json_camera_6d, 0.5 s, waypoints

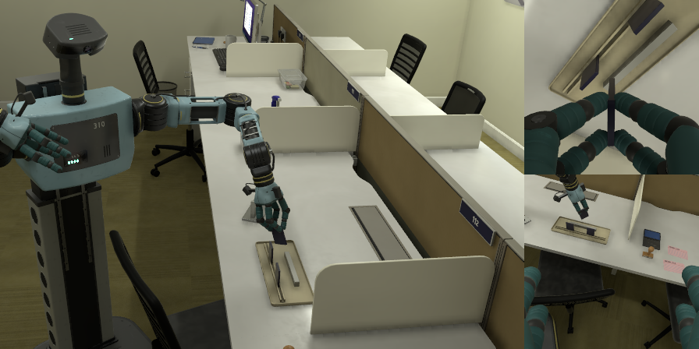R -451 -46 1295, 78 46 43, 35 26 -90, 112, tips 19 -66 131, 19 66 131, -19 66 131, -19 -66 131. L 41 151 1702, 25 93 25, 64 -36 68, 1, tips 19 8 130, 19 -9 131, -19 -9 131, -19 8 131. Base. Camera 1790, 4 -90 -43
{"right": {"position": [-0.451, -0.046, 1.295], "rotation": [0.526, -0.849, -0.046, 0.346, 0.262, -0.901], "gripper": 0.112, "thumb": [0.019, -0.066, 0.131], "index": [0.019, 0.066, 0.131], "middle": [-0.019, 0.066, 0.131], "ring": [-0.019, -0.066, 0.131]}, "left": {"position": [0.041, 0.151, 1.702], "rotation": [-0.722, 0.009, 0.692, 0.645, -0.356, 0.677], "gripper": 0.001, "thumb": [0.019, 0.008, 0.130], "index": [0.019, -0.009, 0.131], "middle": [-0.019, -0.009, 0.131], "ring": [-0.019, 0.008, 0.131]}, "base": [0.000, 0.000, 0.000]}

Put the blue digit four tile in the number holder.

{"right": {"position": [-0.451, -0.046, 1.294], "rotation": [0.526, -0.849, -0.045, 0.344, 0.262, -0.902], "gripper": 0.112, "thumb": [0.019, -0.066, 0.131], "index": [0.019, 0.066, 0.131], "middle": [-0.019, 0.066, 0.131], "ring": [-0.019, -0.066, 0.131]}, "left": {"position": [0.011, 0.085, 1.837], "rotation": [-0.953, 0.301, 0.019, -0.087, -0.333, 0.939], "gripper": 0.000, "thumb": [0.019, 0.001, 0.127], "index": [0.019, 0.003, 0.126], "middle": [-0.019, 0.005, 0.124], "ring": [-0.019, -0.005, 0.124]}, "base": [0.000, 0.000, 0.000]}
